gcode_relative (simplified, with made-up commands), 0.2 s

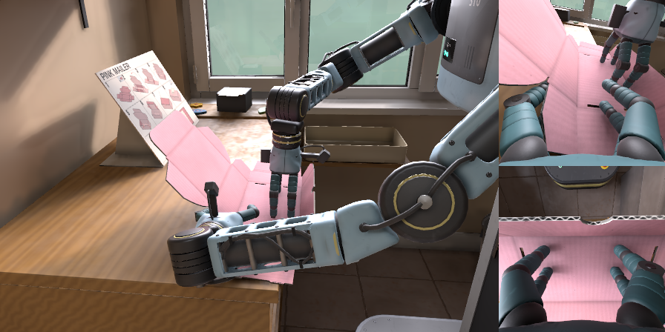R 425 -16 757, 3 0 -100, 3 100 0, 89, tips 18 -53 131, 19 53 131, -19 52 131, -19 -54 131. L 519 98 775, -9 -95 -31, -99 5 14, 62, tips 18 36 131, 19 -42 131, -19 -36 131, -19 36 131. Base. Camera 397 731 1181, 13 -90 -41, -99 -12 -3

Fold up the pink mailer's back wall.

T1 G91 G1 X0.0 Y0.0 Z0.0 A0.0 B0.0 C0.0 S89.6
T1 M100 (ring) 0.0 1.2 0.5
T2 G91 G1 X-6.3 Y0.6 Z-1.3 A0.9 B-5.2 C0.4 S44.0
T2 M100 (index) 0.0 3.1 -0.4
